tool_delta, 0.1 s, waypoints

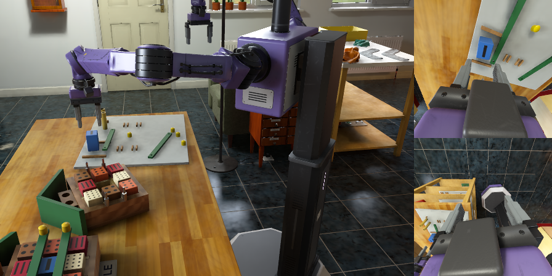R -36 319 1754, 0 100 0, 94 0 35, 94. L -390 479 1149, 0 100 -1, 97 0 25, 52. Base. Camera 596, 0 42 91, 100 0 0

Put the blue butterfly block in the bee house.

R499500500 L522499509501501500500 B500500501
